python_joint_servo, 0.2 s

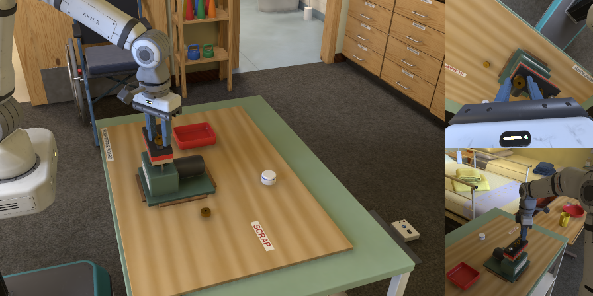R joints 31 14 105 0 61 -72, 466 -241 189, 0 0 -100, -65 76 0, 34. Torso joints 461. Base. Camera 367 -1162 746, 23 81 -54, 96 -27 0
arm.servo_j([0.536, 0.241, 1.841, 0.001, 1.064, -1.250])
arm.gripper.move(0.034)
torso.move(0.461)
base.move(0.000, 0.000, 0.000)

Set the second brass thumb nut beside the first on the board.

arm.servo_j([0.535, 0.241, 1.842, -0.001, 1.066, -0.785])
